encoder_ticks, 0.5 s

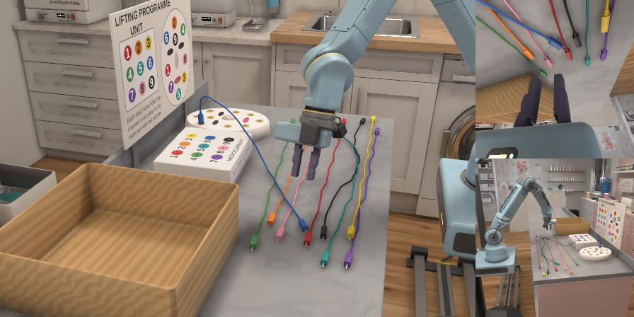R joints -4 31 36 113 -18 31 -45, 460 298 110, 7 32 -94, -98 19 0, 20. Torso joints 506. Base. Camera 342 1142 554, 26 -86 -44, -96 -29 0
2004,2399,2463,3338,1847,2405,1538,20,506,0,0,2048

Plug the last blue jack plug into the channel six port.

2188,2646,2689,3296,1744,2470,1142,20,506,0,0,2048
